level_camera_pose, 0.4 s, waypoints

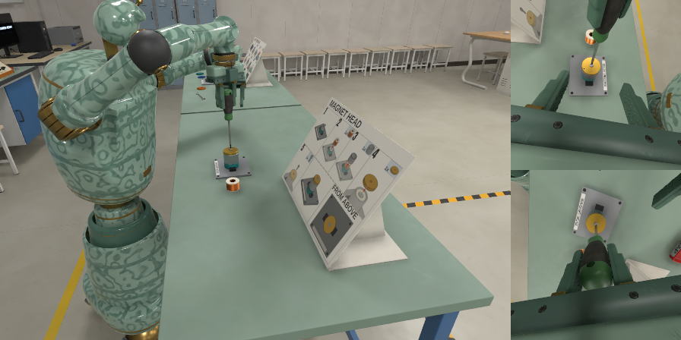R -96 304 1009, 0 100 -1, 76 0 65, 32. L -97 332 1107, -2 68 -74, -100 0 2, 72. Base. Camera 540, -1 48 88, 100 2 0
R476576502500600499576500565032 L476583527498568426400500502072 B500500500

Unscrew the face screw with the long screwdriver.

R476577502500600499599500516000 L476583527498567426400500502072
